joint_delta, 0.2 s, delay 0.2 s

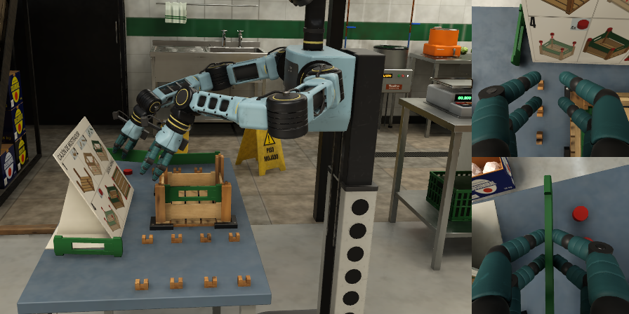R joints 74 30 -88 67 -127 62 -30, 675 -217 108, 49 -12 -87, -23 -97 0, 1, tips 19 -10 128, 19 7 128, -19 8 128, -19 -9 129. L joints 79 63 -85 115 -121 71 -33, 543 250 200, 50 1 -86, 1 -100 0, 21, tips 19 18 131, 19 -19 131, -19 -19 131, -19 18 131. Torso joints 761. Base. Camera 460 1591 665, -11 -95 -30, -99 10 2

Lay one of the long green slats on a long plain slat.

R578571516602622517297499t500525485i500464471m500463470r500538469 L500500500500500500500501t500500500i500500500m500501501r500500500 B500500500
